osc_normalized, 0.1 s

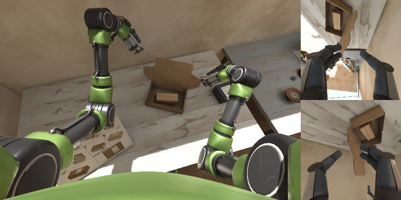R 555 -289 250, 31 48 -82, -83 56 2, 44, tips 0 -31 145, 12 30 146, -12 30 146. L 647 68 380, 5 -57 -82, 99 11 -2, 43, tips 0 31 146, 12 -30 146, -12 -30 147. Base. Camera 96 0 902, 44 1 -90, 2 -100 0

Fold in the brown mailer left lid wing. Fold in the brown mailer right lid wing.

[0.003, 0.001, -0.001, 0.000, 0.000, 0.000, 0.31, 0.000, 0.000, 0.000, 0.000, 0.000, 0.000, 0.000, 0.000, 0.000, 0.002, 0.001, -0.085, 0.000, 0.000, 0.000, 0.31, 0.000, 0.000, 0.000, 0.000, 0.000, 0.000, 0.000, 0.000, 0.000, 0.000, 0.000, 0.000]
